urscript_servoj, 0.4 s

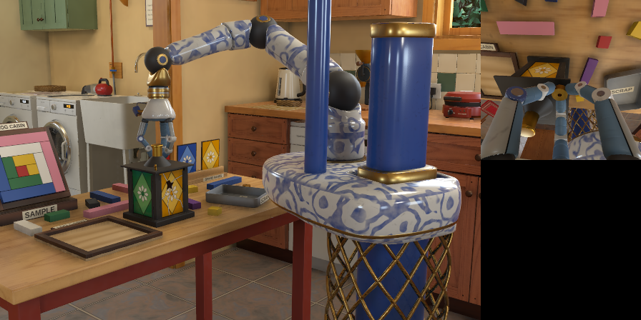R joints -4 60 74 97 -56 70 -172, 348 384 162, -9 4 -99, -12 -99 -3, 20, tips 0 -19 145, 14 9 144, -16 10 146. Torso joints 573. Base. Camera -1143 914 441, 87 -46 -19, -46 -89 0
servoj([-0.0744, 1.0530, 1.2943, 1.6974, -0.9727, 1.2206, -3.0066])
rq_move(219)
set_thumb([0.000, -0.019, 0.145])
set_index([0.014, 0.009, 0.144])
set_middle([-0.016, 0.010, 0.146])
set_torso([0.573])
set_base([0.000, 0.000, 0.0000])

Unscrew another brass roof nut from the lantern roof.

servoj([-0.0852, 1.0466, 1.2799, 1.6932, -0.9532, 1.2120, -2.9347])
rq_move(243)
set_index([0.013, 0.009, 0.144])
set_middle([-0.016, 0.009, 0.145])
set_base([0.000, 0.000, -0.0004])
